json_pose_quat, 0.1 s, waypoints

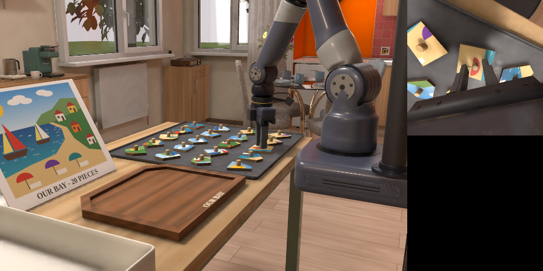R 332 -85 29, -1 1 -100, -63 78 1, 30. Base. Camera -79 1138 376, 44 -87 -24, -89 -45 0
{"arm": {"position": [0.332, -0.085, 0.029], "rotation": [0.003, 0.335, -0.942, -0.005], "gripper": 0.030}, "base": [0.000, 0.000, 0.000]}

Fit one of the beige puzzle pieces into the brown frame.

{"arm": {"position": [0.332, -0.085, 0.030], "rotation": [0.002, 0.335, -0.942, -0.001], "gripper": 0.000}}
